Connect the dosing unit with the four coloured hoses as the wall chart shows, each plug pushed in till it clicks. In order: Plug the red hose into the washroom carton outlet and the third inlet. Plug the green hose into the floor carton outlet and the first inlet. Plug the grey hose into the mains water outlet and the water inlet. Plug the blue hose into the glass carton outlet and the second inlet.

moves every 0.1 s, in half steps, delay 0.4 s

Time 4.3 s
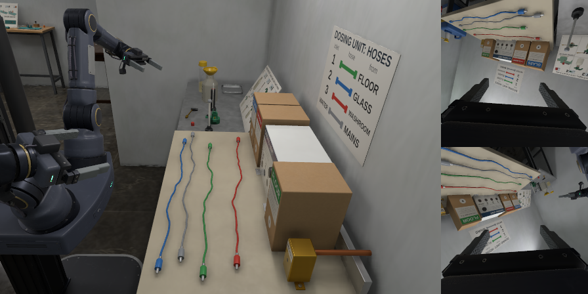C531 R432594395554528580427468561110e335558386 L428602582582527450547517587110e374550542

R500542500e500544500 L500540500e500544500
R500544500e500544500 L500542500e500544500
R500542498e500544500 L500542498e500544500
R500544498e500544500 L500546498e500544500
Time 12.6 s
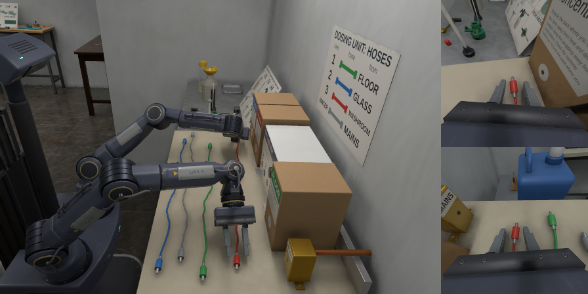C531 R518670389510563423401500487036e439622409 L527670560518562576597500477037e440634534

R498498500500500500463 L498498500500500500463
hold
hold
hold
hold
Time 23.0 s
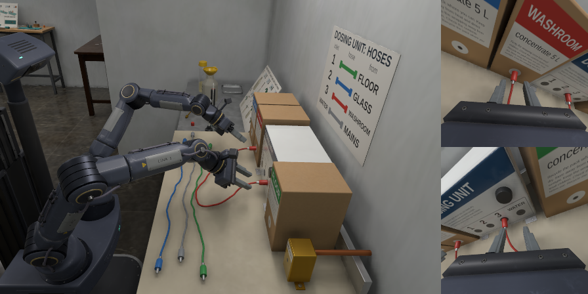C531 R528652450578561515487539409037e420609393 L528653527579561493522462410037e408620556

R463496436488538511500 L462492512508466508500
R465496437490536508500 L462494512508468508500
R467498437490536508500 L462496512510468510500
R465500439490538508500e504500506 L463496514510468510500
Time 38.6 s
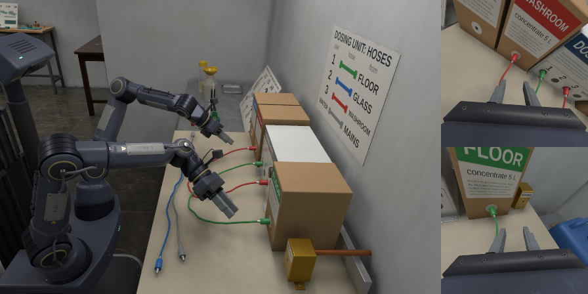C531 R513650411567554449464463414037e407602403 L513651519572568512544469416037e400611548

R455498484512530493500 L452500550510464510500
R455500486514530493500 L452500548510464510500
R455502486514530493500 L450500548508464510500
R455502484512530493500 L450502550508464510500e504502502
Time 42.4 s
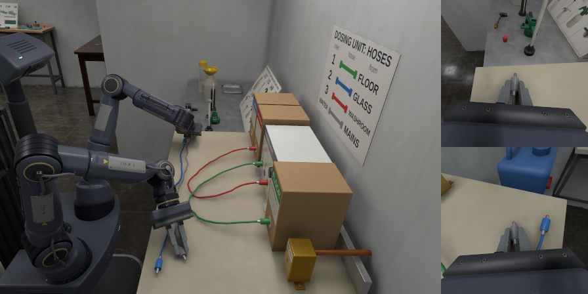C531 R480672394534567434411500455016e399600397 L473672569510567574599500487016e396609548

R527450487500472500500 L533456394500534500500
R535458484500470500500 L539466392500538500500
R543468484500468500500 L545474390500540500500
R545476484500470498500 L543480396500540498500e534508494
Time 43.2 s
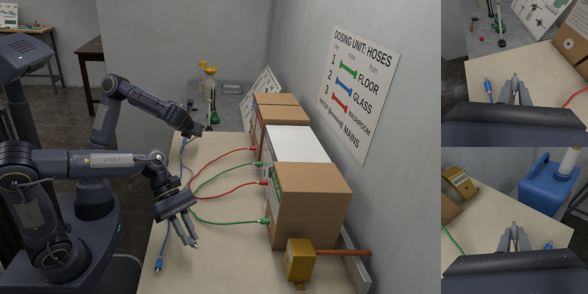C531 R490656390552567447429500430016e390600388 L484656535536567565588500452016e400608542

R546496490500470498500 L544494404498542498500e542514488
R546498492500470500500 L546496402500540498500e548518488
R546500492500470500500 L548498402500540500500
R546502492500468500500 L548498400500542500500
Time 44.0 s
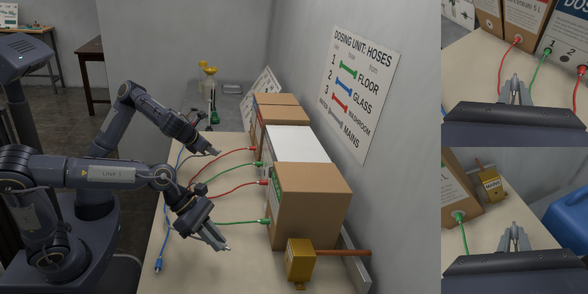C531 R509655385569567473464500407016e393601386 L503654495565567535547500412016e417613536

R552512494500468498500 L559512395500538500500e562540457
R554516494500470498500 L560514401500532500500e560540449
R556526496500478500500 L564522409500520498500e559546435
R556530498500484500500 L569528421500510498500
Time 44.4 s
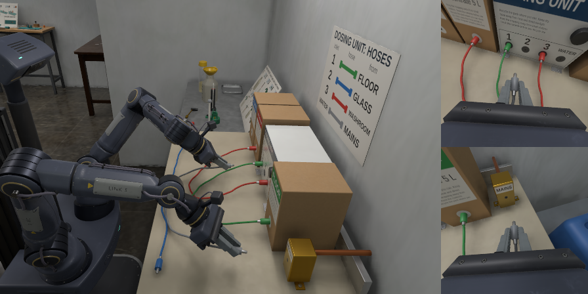C531 R520656384573567489485500401016e400603385 L515655473573567514520500402016e429619530

R546528500 L560532445
R534520498 L547528470
R516510501 L526516491
L508504500
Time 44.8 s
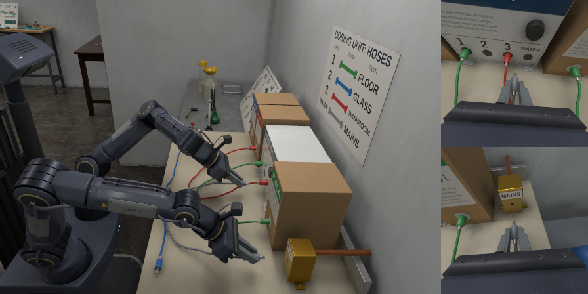C531 R532661382574567501502500400016e410608382 L528660454574567503504500400016e440628517

hold
L498498502
hold
hold
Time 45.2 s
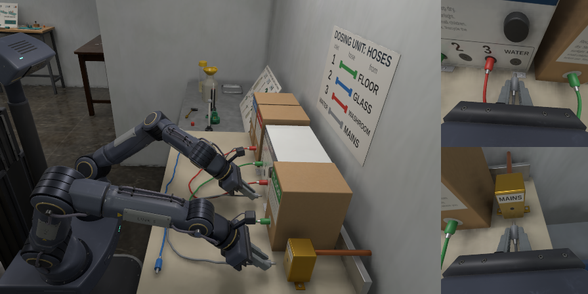C531 R536665382575567502503500400016e415610381 L535664450574567503503500400016e444633511

R498496504 L498498504
hold
L498498504
hold
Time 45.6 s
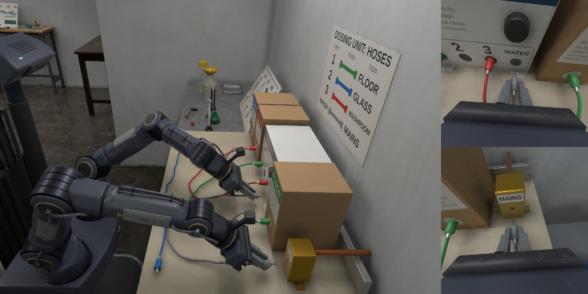C531 R536665382575567502503500400016e415610381 L535664450574567503503500400016e444633511

hold
R508490502 L506492502
R516482501498500502500 L514484501498500502500
R522484503 L520484501
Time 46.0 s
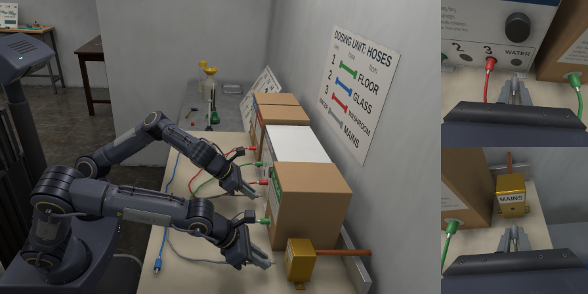C531 R536664382575567502503500400016e415610381 L535664450574567503503500400016e444632511

R522490503 L520488501
R520494501 L518496501
R516496501 L516498501
R516496501 L516498503
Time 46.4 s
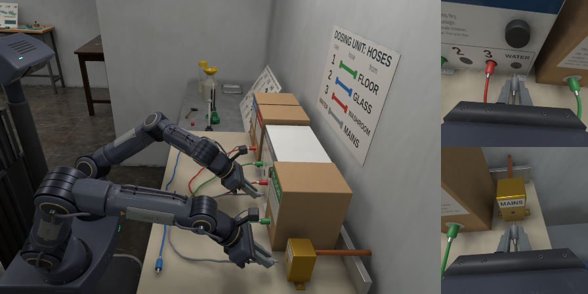C531 R539662382574567502503500400016e418611382 L537662450573568502503499400016e445633509

R516498503 L516496501
R520498503 L520498501
R520498503 L524500503
hold
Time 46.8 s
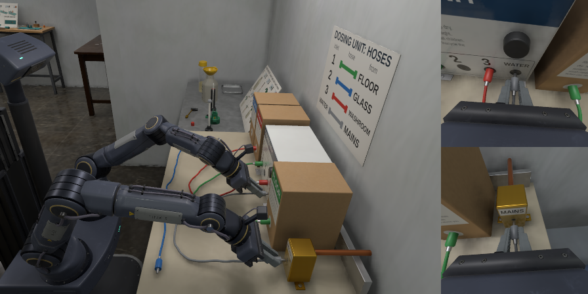C531 R543662382574567502503500400016e422613383 L541662450573568502503499400016e446635506

R510498502 L516500503
hold
hold
R522498503516502497500 L524500503484500495500
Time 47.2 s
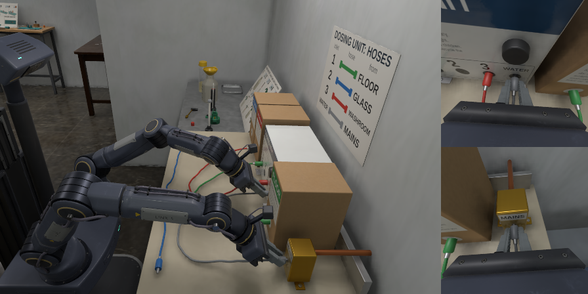C531 R546662382573568502503500400016e425615384 L543662450572569503504500400016e447637503

R532498503532502497500 L532500503468500493500
R530498503542500496500 L532500505458500492500e512516554
R526498503542500494500 L532500505458500492500
R522498501542502496500 L528500505458500492500
R522498501538502496500 L528500505460498492500
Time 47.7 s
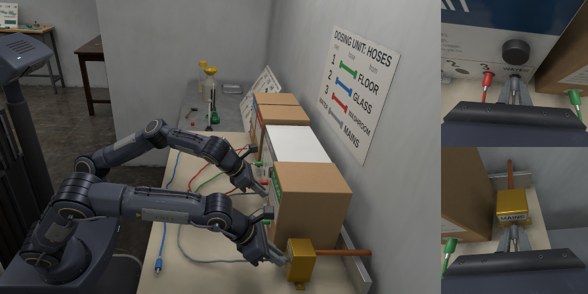C531 R546661383572569506502507400016e427618381 L543662450572570498504493400016e447638506

R522498501526502495500 L526500503472498491500
hold
hold
hold
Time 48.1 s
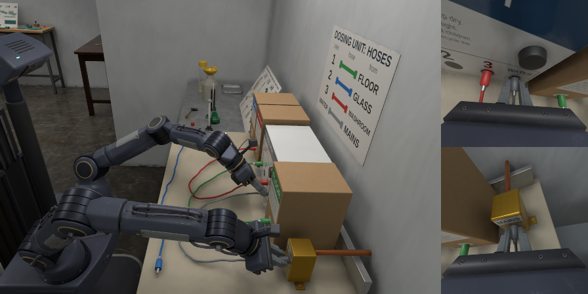C531 R547662383572565526502534406016e428622374 L544662450572566479504466406016e448639518

R514498501 L516500503
R506498502 L506500504
R500498502 L500500504
R496498502 L496500504
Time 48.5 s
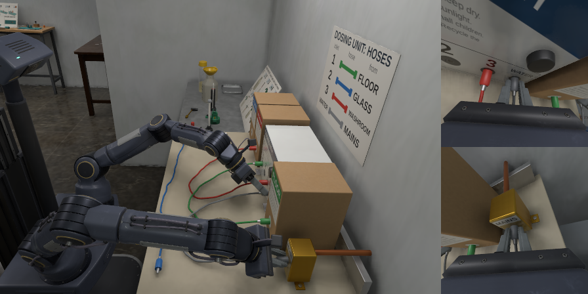C531 R547662383572563530502541409016e428623373 L544662450573563474504458409016e448640519

R496498502 L496500504
hold
hold
hold
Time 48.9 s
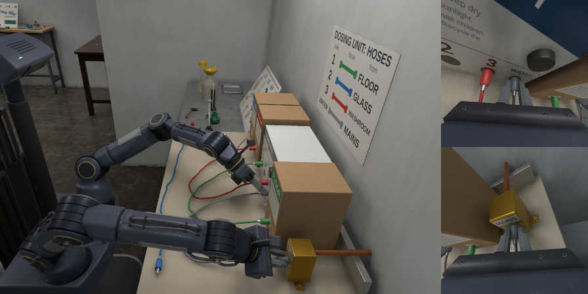C531 R547662383573561530502542409016e426621372 L544662450574562473503457410016e447638521

R496498502500500500521 L496500504500500502521
hold
hold
hold
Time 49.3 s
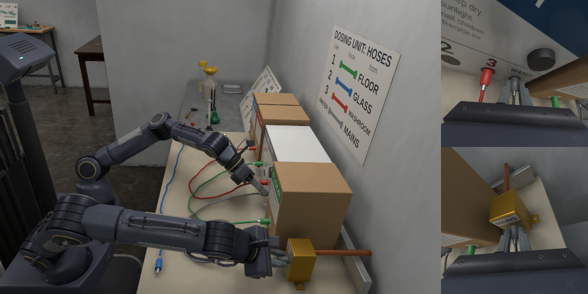C531 R547662383573561530502542409016e426621372 L544662450575561473503457410016e447638522

L494498502500498500500
hold
R498498500
hold
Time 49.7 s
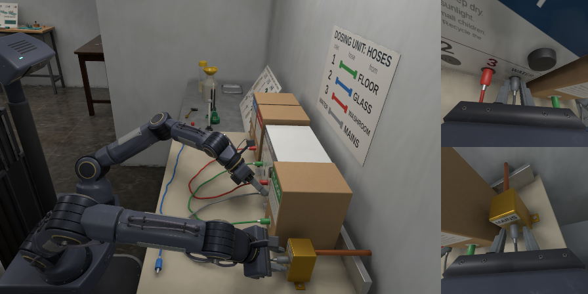C531 R547662383573561530502542409037e425621372 L544662450574562473503457410036e447638522

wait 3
R480482503 L478482509
R458468502 L457466518e479480531
R434456503498504502500 L434456539
R424462505498510504500 L426462557500498500500
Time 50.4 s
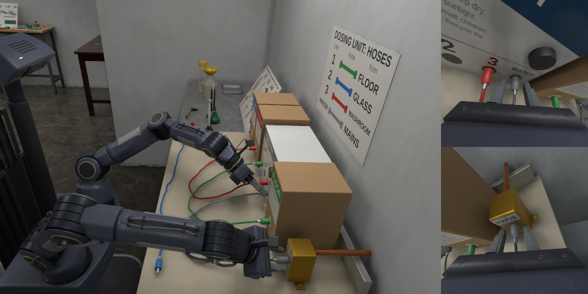C531 R547662382573561530502542409037e425621372 L544662450574562474503457410037e446638522

R424468507494520504500 L423470573504488504500
R430478503492528506500 L424478581506476506500
R436486501490534508500 L428486583508468508500e439454531
R440490499490534508500 L432490583510464510500e445460520
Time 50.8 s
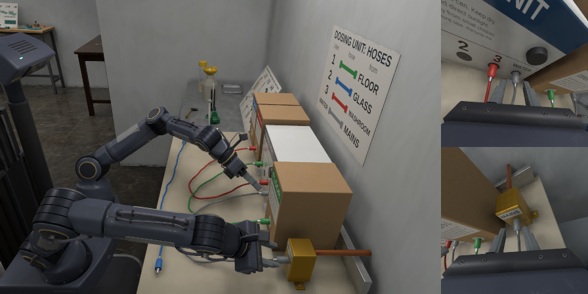C531 R537656383573562528500541409037e414613373 L534656455575561474504457410037e439631532

R442490501490534508500 L436492581510464510500e450464510
R442492499490534508500 L439492579510462510500e452466506
R444494500490534508500 L443496577510462510500e458472502
R446496498490534506500 L445496573510464510500e462474500
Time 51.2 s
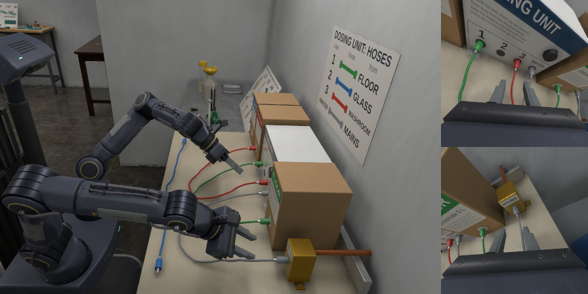C531 R524652383574566510480536409037e400605380 L520652472575565489520462410037e426621540

R446496498490534506500 L443498573510464510500e464478500
R444496500490536506500 L443498575510462510500e468480499
R444496500492536508500 L445500573510462508500e472484499
R444498500492534508500 L445500571510462508500e474486499
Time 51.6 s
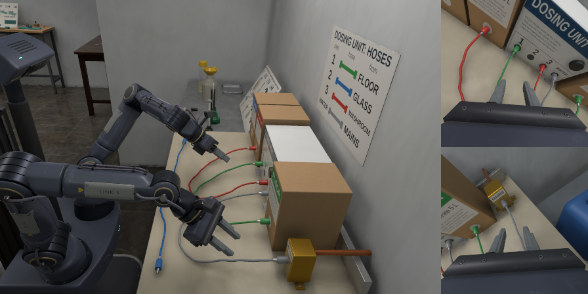C531 R512651383570570488457528414037e392602382 L508651487571569513545470416037e416615541

R444500500490534508500 L443500573510462510500e476488501
R444500502490534508500 L445500571508464510500e476490501
R444502502490534508500 L445504573508464510500e476492503
R442502503490534506500 L445504572510464508500e476492503
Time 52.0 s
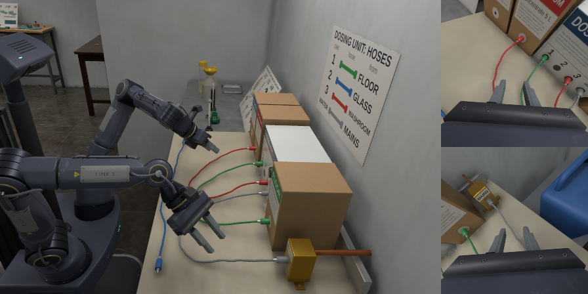C531 R501650383561572467436520426037e389601383 L496651502560571536567479429037e409611541

R438504503490534506500 L441504579510462510500e476492505
R436506505490534508500 L440506581510464510500
R432508505490534508500 L438508585510462510500
R432510507490534508500 L438512585510464508500
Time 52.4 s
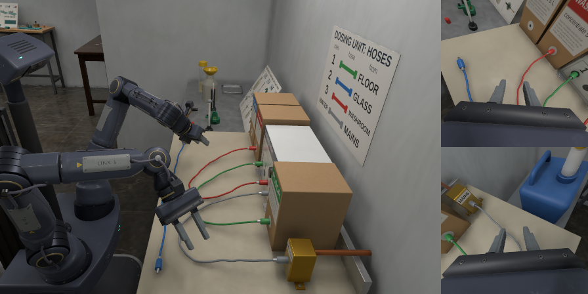C531 R490651383547572449420512442037e389601385 L486651517544572554584488448037e404609541

R428518509492532506500 L440520591508470508500
R430528511492528506500 L446526588506478506500
R452534508496516504500 L465530566
R474538507 L484532543
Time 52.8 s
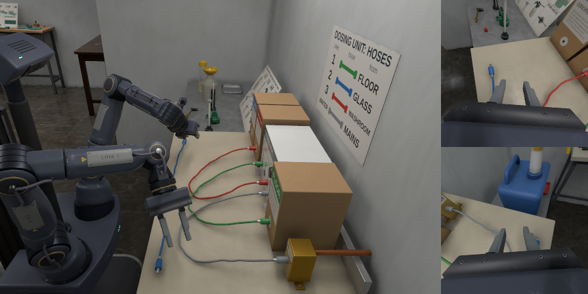C531 R477652384530570435408504462037e391600387 L474653534524570568596496471037e397607542

R492526502 L497522520500500500500
hold
hold
hold
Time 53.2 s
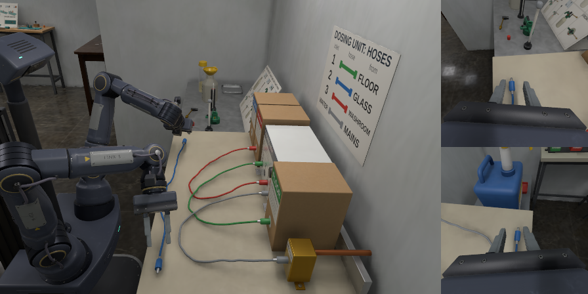C531 R466658386517568429403500477037e391600388 L465659549512568573599500483037e389605543

hold
hold
R500500498 L500498496
hold
hold
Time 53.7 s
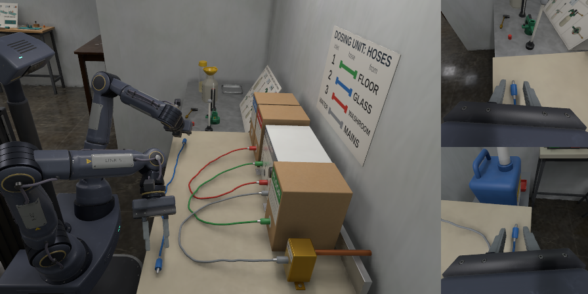C531 R465660387517568429403500477037e392600388 L465661551512567573599500483037e389605543

hold
R498514496 L498512498500502500500
R500530492 L500528498500504500500
R501542488 L500542500500506500500
R501544488 L500544504
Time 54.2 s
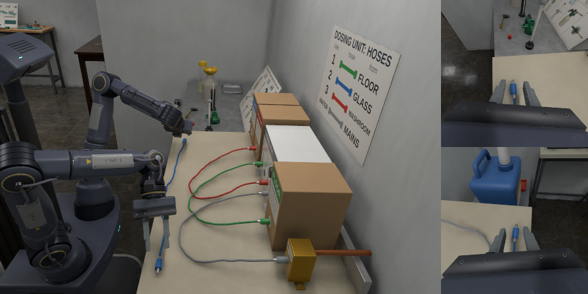C531 R465660386517568429403500477037e392600388 L465661551512568573599500483037e389605543

R500538490 L500538504500504500500
R500528494 L500528502
L498512500
R498502500
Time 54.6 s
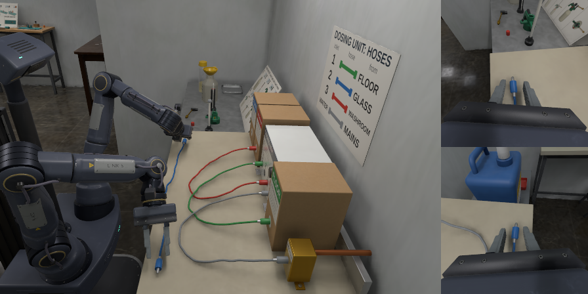C531 R466668384517568429403500477037e393600388 L465668551515567572598500480037e390606543

L498498500
R498500500500500498463 L498498500500500498463
hold
hold
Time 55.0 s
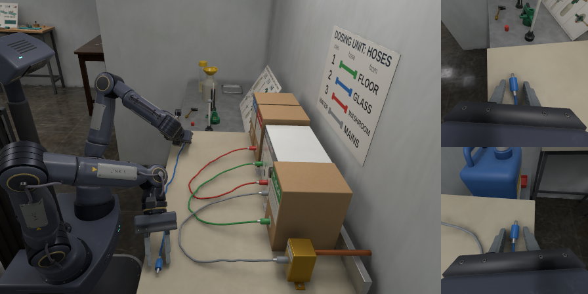C531 R466672384517568429403500477037e394600389 L465672551515568572598500479037e391606544

hold
hold
hold
hold
hold
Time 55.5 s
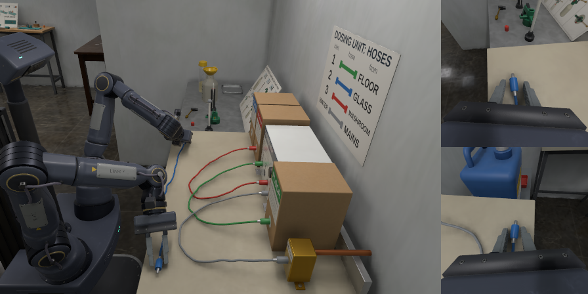C531 R466672384517568429403500477017e394600389 L465672551516567572598500479037e391606544

hold
hold
hold
hold
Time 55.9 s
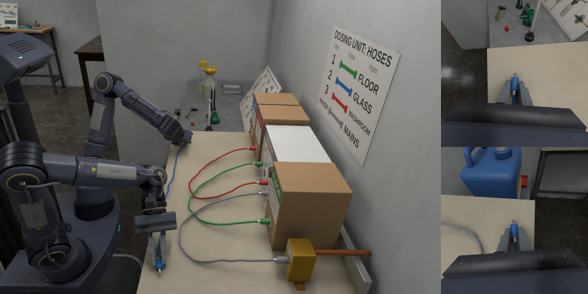C531 R466672384517568429403500477016e394600389 L465672551516567572598500479016e391606544

R496474508500498500500 L496478500500502500500
R497452522500496500500 L496458502500506500500
R510440550500486500500 L506444506500518500500
R529444575498474500500 L522444509500528500500
R544454590498464500500 L539450512500534500500
R548466592500462500500 L547460512500534500500
R550476588500462500500 L551470514500536500500
